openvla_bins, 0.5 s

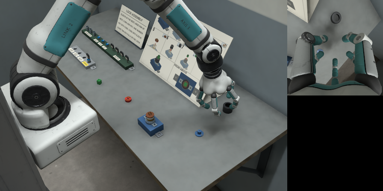R 269 25 1131, 32 66 68, 31 61 -73, 72, tips 0 -44 146, 41 -13 147, 26 36 146, -26 35 146, -42 -14 146. Base. Camera 891, -6 -76 -65

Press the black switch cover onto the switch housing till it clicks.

169 114 179 113 101 160 117 128 128 128 128 128 128 128 128 128 128 128 128 128 128 128 128 128 128
